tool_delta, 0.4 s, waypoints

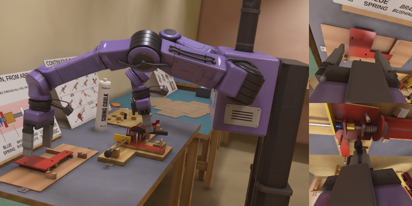R 27 411 1445, 31 95 0, 0 0 100, 14. L -311 429 1158, 0 100 0, 28 0 96, 94. Base. Camera 492, 2 21 98, 99 -12 0

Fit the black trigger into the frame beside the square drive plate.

R502500505500500501495 L500500500 B500500500
